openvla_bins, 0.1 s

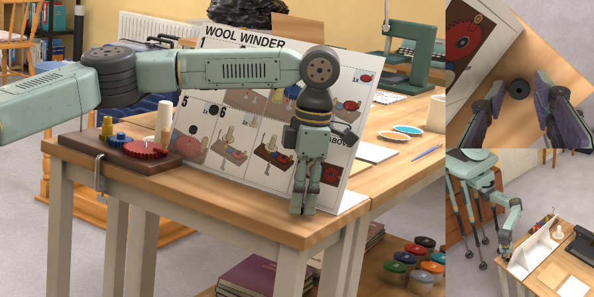R 141 94 1250, -10 95 30, 7 30 -95, 36. Base. Camera 467, 10 -95 -29

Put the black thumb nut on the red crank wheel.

128 128 128 128 128 128 0 128 128 128
